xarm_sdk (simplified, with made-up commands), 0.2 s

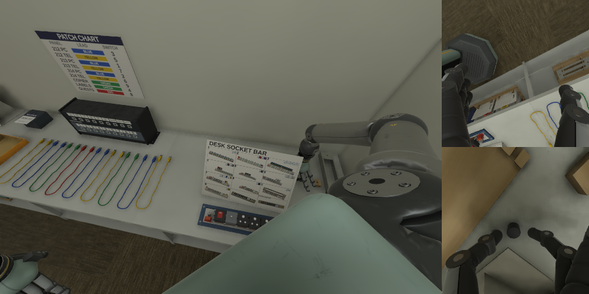R 336 -623 28, -5 0 -100, -99 -11 5, 37, tips 0 -28 145, 23 102 129, 0 26 147, -23 99 132. L 401 381 211, -1 -1 -100, 96 26 -1, 126, tips 0 76 145, 23 -74 147, 0 -74 147, -23 -74 147. Base. Head -30 50. Camera 121 -39 838, 56 -32 -77, -50 -87 0
right.set_servo_cartesian([335.6, -623.0, 28.4, 177.0, 0.5, -83.4])
right.set_gripper_position(248)
right.move_thumb(0.0, -28.4, 144.8)
right.move_index(23.0, 102.4, 129.4)
right.move_middle(0.0, 26.0, 146.6)
right.move_ring(-23.0, 99.2, 132.2)
left.set_servo_cartesian([401.0, 381.2, 210.7, -179.5, 0.4, 105.3])
left.set_gripper_position(850)
left.move_thumb(0.0, 75.7, 144.9)
left.move_index(23.0, -74.0, 146.6)
left.move_middle(0.0, -74.0, 146.6)
left.move_ring(-23.0, -74.0, 146.6)
base.move(0.0, 0.0, 0.0)
head.move(-30.0, 49.9)

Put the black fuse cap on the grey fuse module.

right.set_servo_cartesian([336.2, -622.2, 19.4, 177.1, 0.5, -83.4])
right.set_gripper_position(190)
right.move_thumb(0.0, -23.4, 144.8)
right.move_index(23.0, 102.6, 129.3)
right.move_middle(0.0, 21.0, 146.6)
right.move_ring(-23.0, 102.3, 129.3)
left.set_servo_cartesian([400.9, 381.2, 210.8, -179.4, 0.4, 105.3])
left.move_index(23.0, -74.1, 146.5)
left.move_middle(0.0, -74.1, 146.5)
left.move_ring(-23.0, -74.1, 146.5)
